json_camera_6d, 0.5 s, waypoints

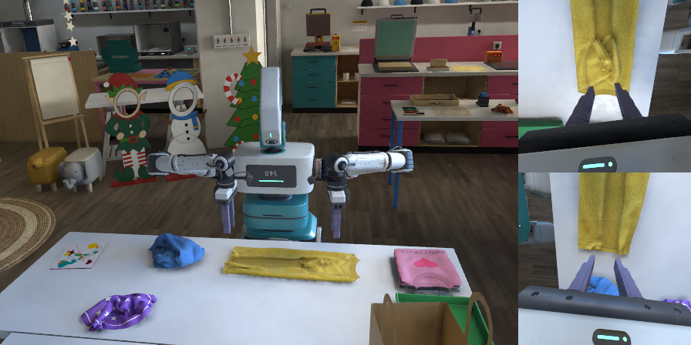R -112 201 1785, 4 93 36, -21 36 -91, 43. L 271 208 1711, 4 93 36, 3 -36 93, 46. Base. Camera 1725, -4 -93 -35
{"right": {"position": [-0.112, 0.201, 1.785], "rotation": [0.976, 0.040, -0.213, -0.213, 0.358, -0.909], "gripper": 0.043}, "left": {"position": [0.271, 0.208, 1.711], "rotation": [-0.999, 0.028, 0.040, 0.027, -0.359, 0.933], "gripper": 0.046}, "base": [0.000, 0.000, 0.000]}

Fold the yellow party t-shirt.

{"right": {"position": [-0.112, 0.204, 1.807], "rotation": [0.806, 0.181, -0.564, -0.591, 0.308, -0.745], "gripper": 0.047}, "left": {"position": [0.203, 0.219, 1.681], "rotation": [-0.938, -0.099, 0.333, 0.345, -0.379, 0.859], "gripper": 0.049}, "base": [0.000, 0.000, 0.000]}
